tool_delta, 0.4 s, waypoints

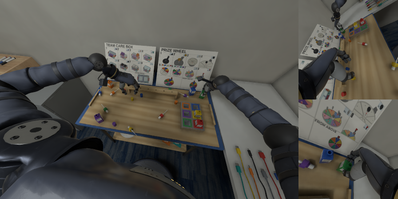R 410 557 493, 0 100 0, 42 0 91, 28, tips 15 25 124, 23 69 125, 6 69 125, -10 40 60, -21 40 54. L -110 433 384, 0 100 0, -98 0 -21, 39, tips 15 -20 124, 24 -74 126, 6 -74 126, -10 -40 66, -22 -39 59. Base. Head 23 53. Camera 625, 0 79 61, 100 0 0

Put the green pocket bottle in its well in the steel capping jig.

R500500475500501500486t501518495i499491498m500491497r500501497l500500498 L499500500500500500499t501500500i500499500m500499500r500500500l500500500 B500500500 E498500
